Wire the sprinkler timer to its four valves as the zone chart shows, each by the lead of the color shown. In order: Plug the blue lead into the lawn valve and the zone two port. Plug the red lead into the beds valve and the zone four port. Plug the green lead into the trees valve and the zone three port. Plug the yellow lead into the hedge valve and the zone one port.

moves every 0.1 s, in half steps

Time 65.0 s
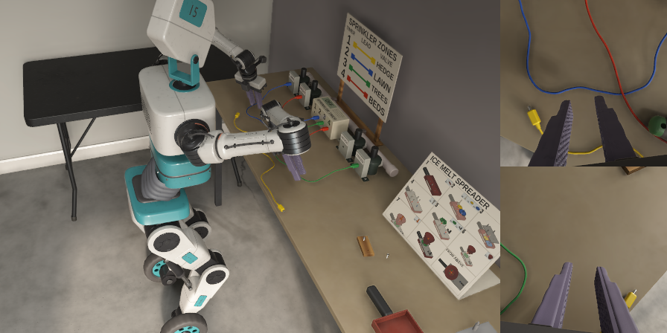C539 R555789588543586473446500416030e539707537 L517789709521594527579500439030e449716742

R446530457496534496500e508506520 L439526532499484501500
R449530457496532496500 L442528532500482500500
R453530459494532497500 L444530531501480501500
R459530465494534497500 L447532528501478501500
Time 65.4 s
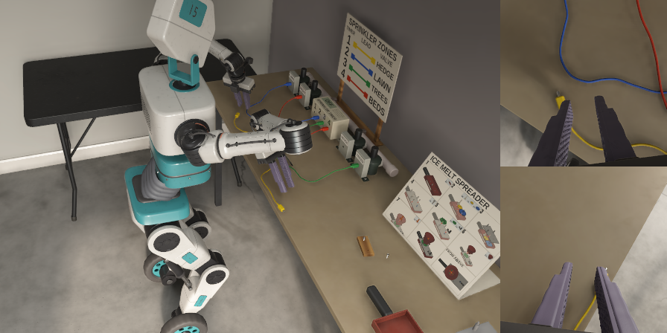C539 R544794580539584461429500430030e541710541 L505794716518594529586499449030e436721746

R470526476494532497500 L458530523500478500500
R481520485494528497500 L473526515500480500500
R489514491497520497500 L487518507501486501500
R497508497499512499500 L496510504501492501500
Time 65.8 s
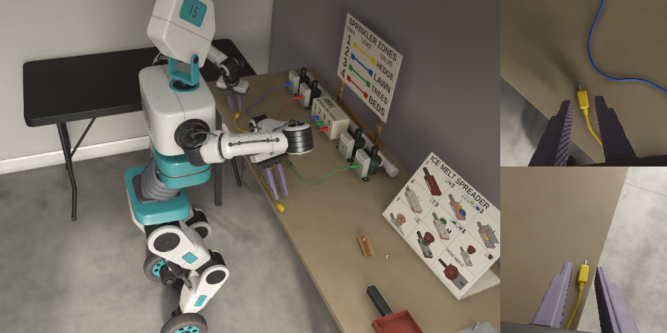C539 R538800575531581450414500449030e543713545 L497801720513594532593500464030e432724746

R499504499 L499504501500496500500
hold
hold
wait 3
R503500500
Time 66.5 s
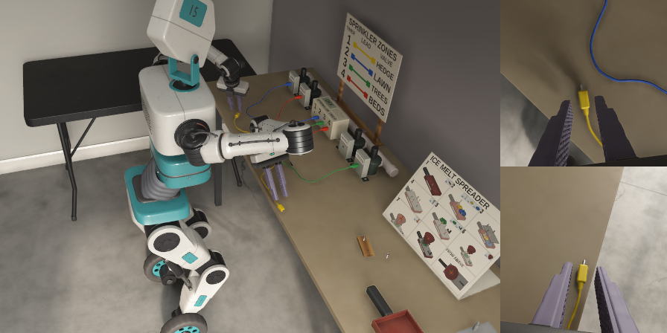C539 R538800575529581449413500450030e543714546 L497801720512594532594500465030e433725746

hold
hold
hold
R503514494500502500500 L503514506500498500500
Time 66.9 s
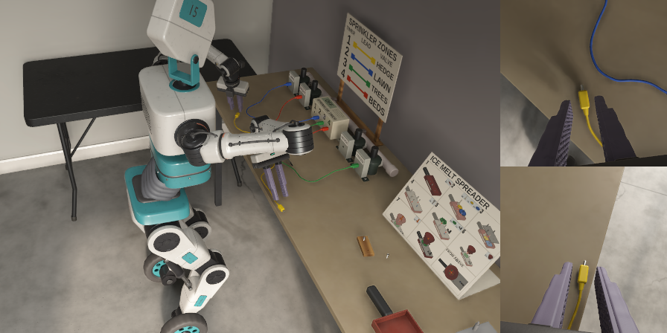C539 R539801574529581449413500451030e543714546 L497801720512594532594500465030e433725747

R505530490500506500500 L505530512500496500500e506502500
R503542492 L504542510e510504499
R502544496500502500478 L501542504500498500478
R501528499 L500528500
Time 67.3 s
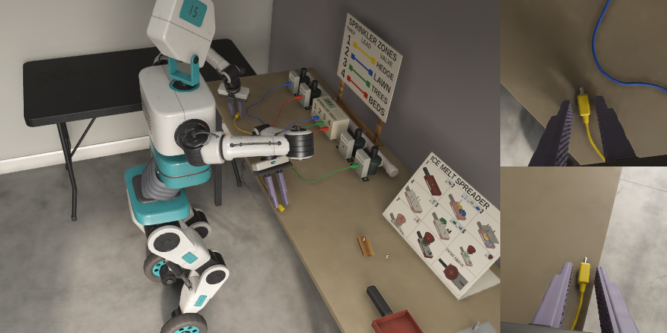C539 R539809573527581448412500453030e544719546 L497810722511594533595500468029e435726746

R501510499 L501512501
R500504500
hold
hold
R499502499501500501494 L500502500500500500494
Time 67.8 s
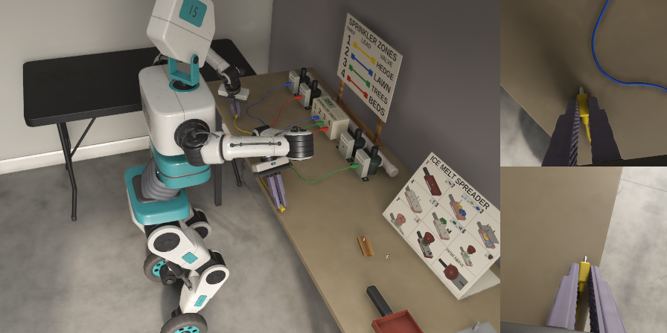C539 R540810573528581448412500453013e544720546 L498811722511594533595500467013e435726746

hold
hold
hold
R500484503500498500500 L500488500
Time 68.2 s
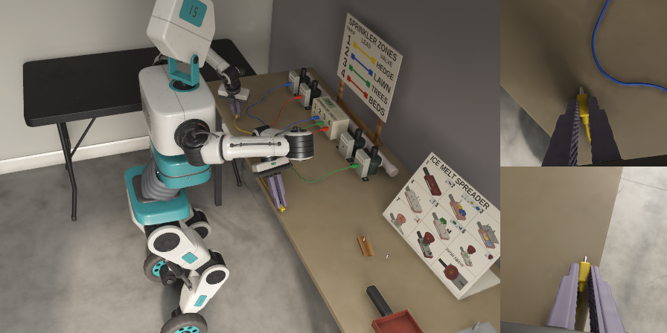C539 R540810573528581448412500453013e544720546 L498811722511594533595500468013e435726746

R504464507500494500500 L504472499500502500500
R518446519500482500500 L518452499500512500500
R530440535499470501500 L534442498499520501500
R542444557499466501500e491458519 L554446496500522500500
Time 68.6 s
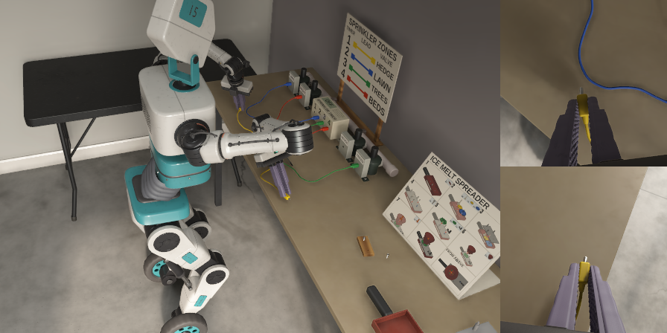C539 R544798579536581453421500439013e542713545 L503800722514594531591500458013e434724746

R553454571500464500500e492464529 L565458494500522500500
R557464578500464500500 L572468493500522500500
R558472583501464499500 L575472493500522500500
R557482584501464499500 L574478491500522500500e547480486
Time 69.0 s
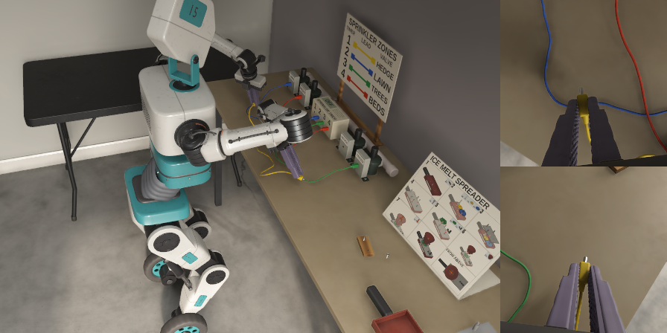C539 R557790597547581465440499420013e541707552 L519793720518594528582501443013e444719744

R557490584501464499500 L577482491500522497500e547482483
R557496584501464499500 L580488491500522497500e549488482
R555498585500462500500 L578496490499522499500
R555500585500462500500 L580500491500522500500
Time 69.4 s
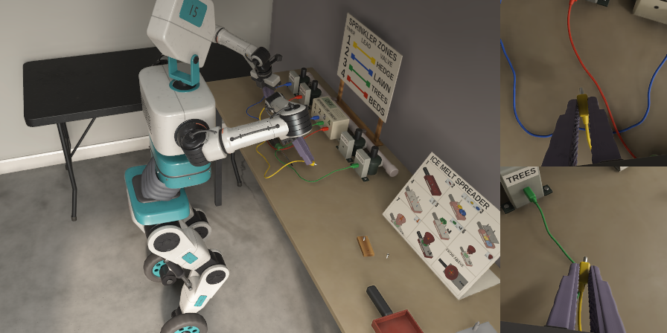C539 R569789616555581479465499406013e542707560 L537791718523594524571500430013e456716740

R557502584501464499500 L580502491501522499500
R558506583501464499500 L580506491500522497500
R557510581503462500500 L577510494500522497500
R558516580503462500500 L577514497500522497500
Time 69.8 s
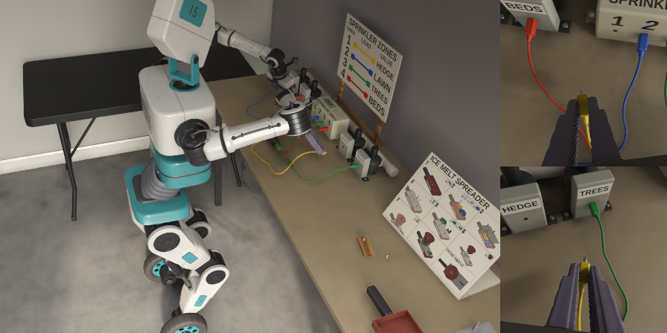C539 R582790634558581495492499400013e542711566 L554792716527594520558500419013e467718735

R561522577501464499500 L578518498501522499500
R563530573501464499500 L575526501500522500500
R561536566500464500500 L569530504499522499500
R549536550500466500500 L559530505500522497500
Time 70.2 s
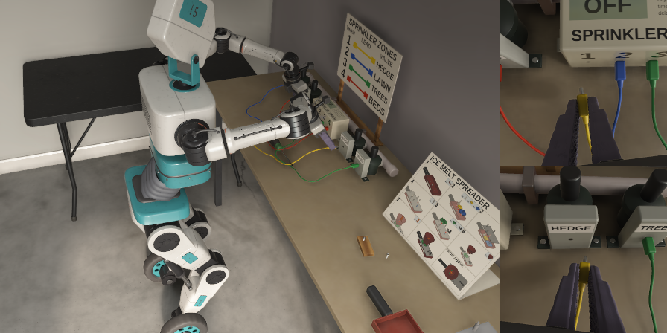C539 R595797649557581510519499402013e543718572 L571798717530594514544500410013e478723728

R534532534503470500500 L545528504501522499500
R521522519503478500500 L528520504501516499500
R512512510501486499500 L513512502500510497500
R504506504 L504504502
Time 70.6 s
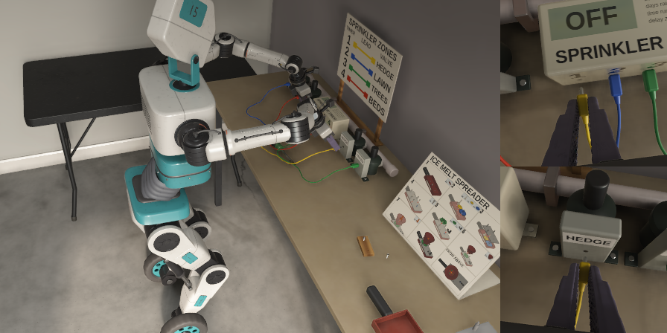C539 R600801654556581520534500406013e544723571 L576802717533594512534500406013e482727725

hold
hold
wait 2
R504500502 L506498503
R510498505 L513498505
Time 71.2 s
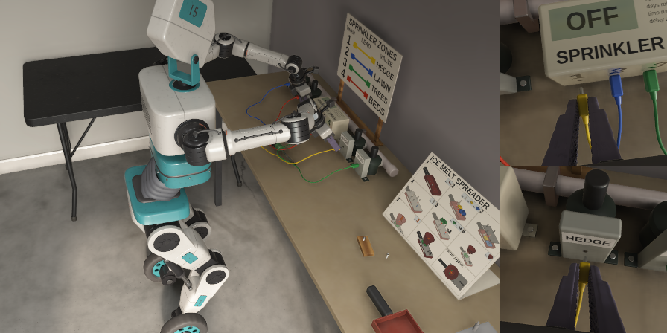C539 R600801653556581520533500406013e544723572 L577802718533594511534500406013e482727725

R512500508 L514498503
R514500506 L514500503
R513500505 L514500506
R517498506 L514500506
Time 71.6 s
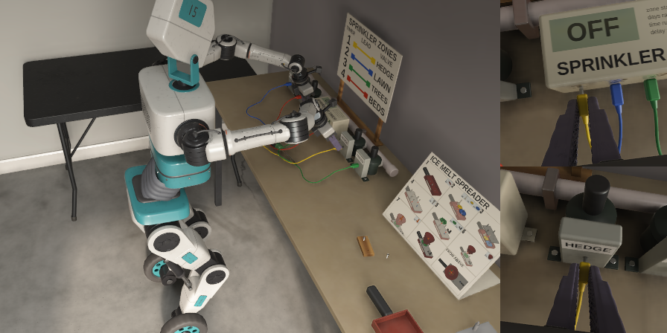C539 R602801654555581519533500406013e543724573 L579802718532594511534500406013e484728722

R522500506 L518500508
R527500508 L521500508502500496500
R527502508 L525500509
R531502510503500494500 L529500511
